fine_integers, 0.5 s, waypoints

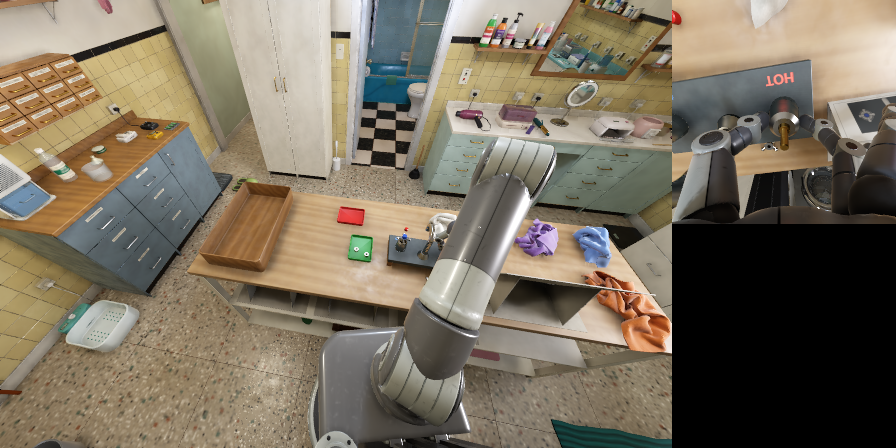R 512 -370 113, 0 0 -100, -45 -89 0, 39, tips 0 -31 176, 30 124 157, 0 30 178, -30 122 159. Base. Camera 16 152 926, 63 -4 -77, -7 -100 0
51230,-36967,11288,-30576,7206,-2,3852,0,-3134,17603,3034,12431,15724,0,3048,17831,-3034,12218,15930,0,0,0

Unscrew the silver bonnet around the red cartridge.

51238,-37025,11305,-30668,-6913,11,2064,0,-1661,17159,3034,11134,16745,0,733,17124,-3034,11028,16785,21,0,9
